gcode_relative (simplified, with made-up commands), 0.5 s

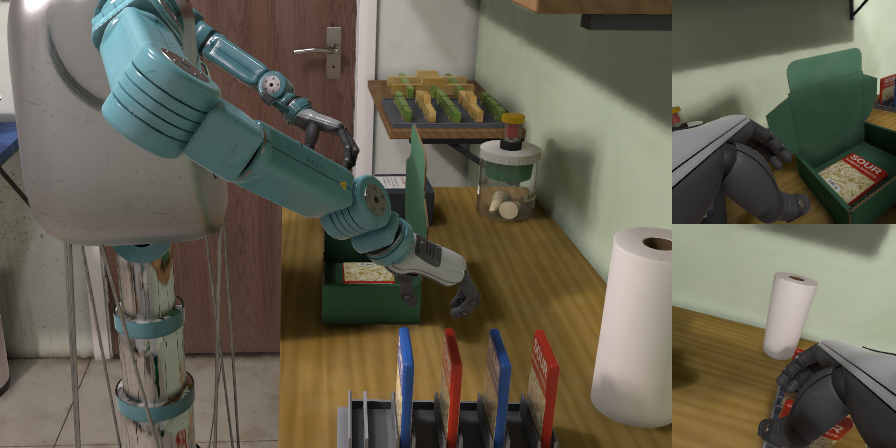R 402 -405 183, 14 44 -89, 94 -35 -2, 45, tips 15 17 124, 21 77 125, 4 77 125. L 378 221 183, 0 -57 -82, -93 30 -21, 44, tips 15 -17 125, 21 -76 125, 4 -76 125. Base. Camera 62 -1384 702, 19 91 -37, 98 -20 1

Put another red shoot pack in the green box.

T1 G91 G1 X6.1 Y-45.4 Z-1.3 A-1.2 B-0.6 C6.8 S45.5
